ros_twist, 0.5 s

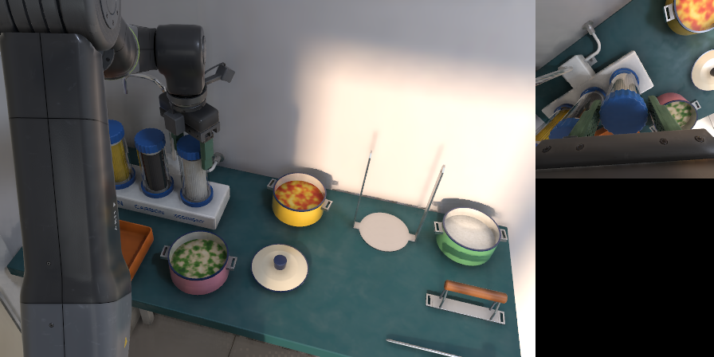R 586 59 961, 0 0 -100, -49 -87 0, 68. Camera -82 -210 1602, 70 13 -70, 21 -98 4

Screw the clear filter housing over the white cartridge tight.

twist: {linear: {x: 0.000, y: 0.001, z: -0.001}, angular: {x: 0.00, y: 0.00, z: -0.03}}
gripper: {position: 0.048}
